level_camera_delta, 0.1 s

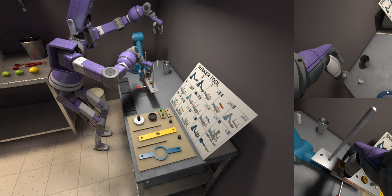R -4 625 1018, 0 100 -1, 97 0 24, 24, tips 15 20 124, 15 74 125, 7 44 74, -10 40 66. L 98 435 1406, 0 100 0, -98 0 19, 20, tips 16 -22 124, 15 -72 126, 6 -43 74, -10 -40 66. Base. Camera 796, -1 65 76, 100 1 0

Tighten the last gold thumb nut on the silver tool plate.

R503500500509500502501t500500500i500500500m500499499r500500500 L500500500500500500501t500500500i500500500m500500500r500500500 B500500500
